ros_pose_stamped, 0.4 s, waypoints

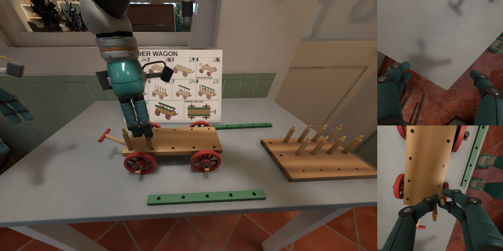R 432 88 873, -5 -5 -100, -97 -25 6, 0, tips 0 -9 145, 12 12 148, -12 3 144. L 439 379 882, 1 0 -100, -85 -53 0, 118, tips 0 69 145, 12 -67 147, -12 -67 147. Base. Head -3 36. Camera 196 -4 1052, 81 -4 -58, -5 -100 0
right_pose: {position: {x: 0.4325, y: 0.0876, z: 0.8734}, orientation: {x: 0.790, y: -0.612, z: -0.005, w: 0.037}}
right_gripper: {position: 0.0000}
right_thumb: {thumb_x: 0.0000, thumb_y: -0.0086, thumb_z: 0.1451}
right_index: {index_x: 0.0115, index_y: 0.0119, index_z: 0.1475}
right_middle: {middle_x: -0.0115, middle_y: 0.0027, middle_z: 0.1439}
left_pose: {position: {x: 0.4387, y: 0.3793, z: 0.8816}, orientation: {x: -0.876, y: 0.483, z: -0.004, w: 0.000}}
left_gripper: {position: 0.1183}
left_thumb: {thumb_x: 0.0000, thumb_y: 0.0687, thumb_z: 0.1454}
left_index: {index_x: 0.0115, index_y: -0.0667, index_z: 0.1467}
left_middle: {middle_x: -0.0115, middle_y: -0.0668, middle_z: 0.1466}
base: {forward: 0.0000, left: 0.0000, turn_left: 0.000}
head: {pan: -0.051, tilt: 0.620}

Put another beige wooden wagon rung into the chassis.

right_pose: {position: {x: 0.4364, y: 0.0854, z: 0.8694}, orientation: {x: 0.787, y: -0.615, z: -0.005, w: 0.034}}
right_thumb: {thumb_x: 0.0000, thumb_y: -0.0012, thumb_z: 0.1419}
right_index: {index_x: 0.0115, index_y: -0.0004, index_z: 0.1425}
right_middle: {middle_x: -0.0115, middle_y: 0.0022, middle_z: 0.1435}
left_pose: {position: {x: 0.4387, y: 0.3785, z: 0.8807}, orientation: {x: -0.876, y: 0.483, z: -0.004, w: 0.000}}
left_gripper: {position: 0.1176}
left_thumb: {thumb_x: 0.0000, thumb_y: 0.0683, thumb_z: 0.1454}
left_index: {index_x: 0.0115, index_y: -0.0665, index_z: 0.1467}
left_middle: {middle_x: -0.0115, middle_y: -0.0666, middle_z: 0.1467}
base: {forward: 0.0000, left: 0.0001, turn_left: 0.000}
head: {pan: -0.067, tilt: 0.612}
